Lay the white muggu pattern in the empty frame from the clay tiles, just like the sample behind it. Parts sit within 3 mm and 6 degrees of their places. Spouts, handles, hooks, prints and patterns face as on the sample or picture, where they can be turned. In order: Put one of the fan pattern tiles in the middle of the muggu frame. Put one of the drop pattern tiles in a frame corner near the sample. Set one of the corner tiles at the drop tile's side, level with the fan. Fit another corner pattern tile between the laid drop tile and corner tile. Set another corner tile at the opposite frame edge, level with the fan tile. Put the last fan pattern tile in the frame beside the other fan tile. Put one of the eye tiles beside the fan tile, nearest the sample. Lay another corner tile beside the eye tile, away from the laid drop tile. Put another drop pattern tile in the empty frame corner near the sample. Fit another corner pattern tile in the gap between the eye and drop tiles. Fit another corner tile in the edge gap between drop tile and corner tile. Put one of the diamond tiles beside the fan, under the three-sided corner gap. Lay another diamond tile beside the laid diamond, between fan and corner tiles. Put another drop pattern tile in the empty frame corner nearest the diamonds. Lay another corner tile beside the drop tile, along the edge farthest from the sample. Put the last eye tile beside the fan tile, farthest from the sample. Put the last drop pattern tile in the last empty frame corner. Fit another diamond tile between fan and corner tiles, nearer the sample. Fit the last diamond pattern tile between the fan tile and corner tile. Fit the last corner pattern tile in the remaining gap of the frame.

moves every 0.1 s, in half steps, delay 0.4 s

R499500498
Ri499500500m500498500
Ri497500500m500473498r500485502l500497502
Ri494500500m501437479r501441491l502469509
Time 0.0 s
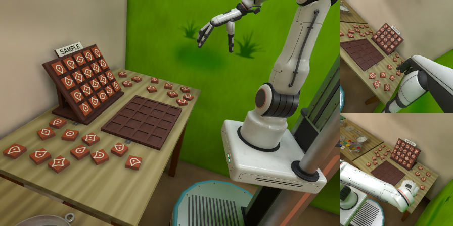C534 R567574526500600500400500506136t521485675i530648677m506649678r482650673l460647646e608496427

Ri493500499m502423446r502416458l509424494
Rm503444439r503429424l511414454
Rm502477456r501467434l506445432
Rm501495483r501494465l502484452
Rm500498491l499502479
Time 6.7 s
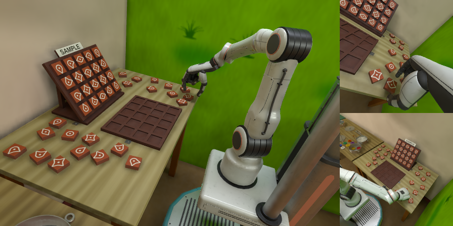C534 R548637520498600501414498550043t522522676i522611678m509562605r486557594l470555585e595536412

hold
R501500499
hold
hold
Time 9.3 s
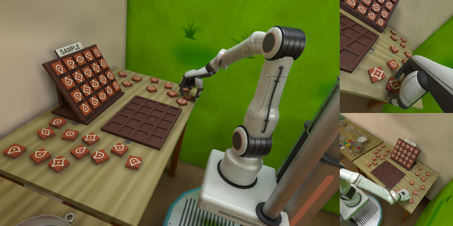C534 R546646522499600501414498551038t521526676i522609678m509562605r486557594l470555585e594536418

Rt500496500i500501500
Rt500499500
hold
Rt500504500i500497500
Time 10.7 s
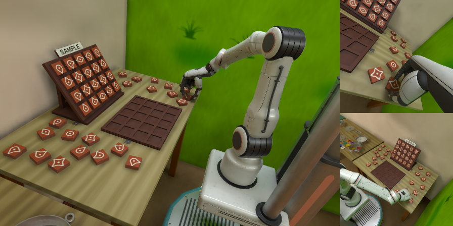C534 R545646522498600502413498549026t521534677i522600678m509562605r486557593l470556584e594536418

R485444475500502500500m500500496r500501496l500501497
R468448453501504499500m500500496r499501496l500500497
R449460427503498500500m500500496r499501496l500501497
R439472410503492500500m500501496r499501496l500501497
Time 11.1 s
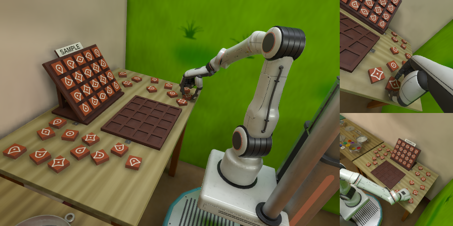C534 R545644522498600502412498548024t522535676i522599678m509561598r486557588l470557579e594536417

R433486401501490501500
R432494402501490501500
R432500402501490501500m500502498r500502499l500501499
R432500402501490501500
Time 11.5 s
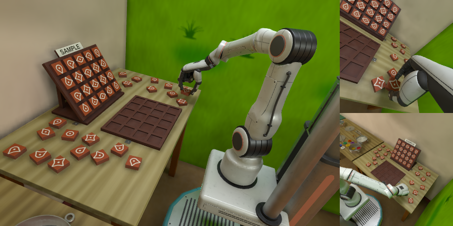C534 R539634513498600503413497549024t522535676i521600678m509561593r486558583l470558575e596535405

R433500404500490503500
R433500401500488503500
R433500401500488503500
R435504405501490504500
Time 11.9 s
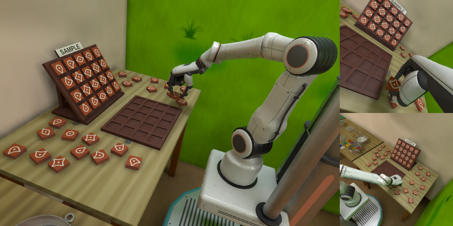C534 R525632492498600506410496542025t522535676i521600678m509563590r486559580l469559573e603536391

R439524412501492504500
R448542426500492503500
R464538449
R481522474499496501500
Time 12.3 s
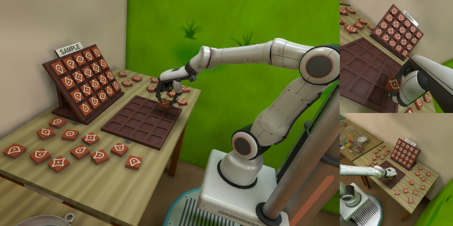C534 R511632471497600507407495535026t522535676i521600678m509564589r486560580l469560573e612538387

R495506491
R499502496
hold
hold
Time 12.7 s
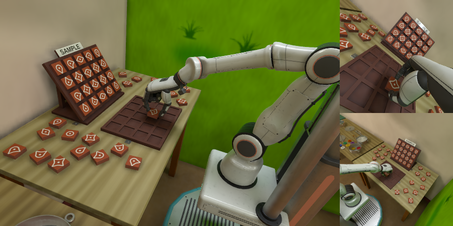C534 R500639455496600509405494530026t522535676i521600678m509564589r486560580l469560573e615538391

Rt499512498r500501499
hold
hold
hold
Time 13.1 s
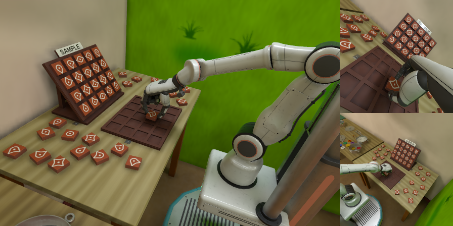C534 R499640454495600508405493529026t522535676i521600678m509564589r486560580l469560573e615538392

hold
hold
R501508499501504501500
R502514493503506500500
